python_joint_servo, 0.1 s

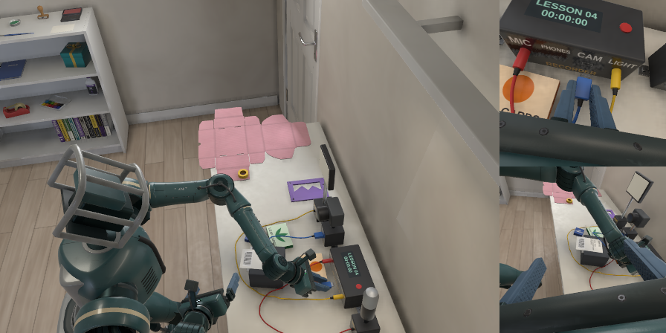R joints 34 44 10 142 -75 84 -25, 313 -138 301, 31 87 -39, 91 -14 40, 110. L joints 90 2 -111 70 -134 61 89, 641 -31 45, 74 2 -68, 0 -100 -3, 20. Torso joints 256. Base. Camera 377 -829 1342, 6 73 -68, 99 -14 -7
right.servo_j([0.586, 0.774, 0.182, 2.478, -1.305, 1.458, -0.432])
right.gripper.move(0.110)
left.servo_j([1.572, 0.027, -1.937, 1.225, -2.339, 1.072, 1.556])
left.gripper.move(0.020)
torso.move(0.256)
base.move(0.000, 0.000, 0.000)

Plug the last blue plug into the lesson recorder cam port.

left.servo_j([1.569, 0.020, -1.936, 1.205, -2.335, 1.067, 1.548])
left.gripper.move(0.000)
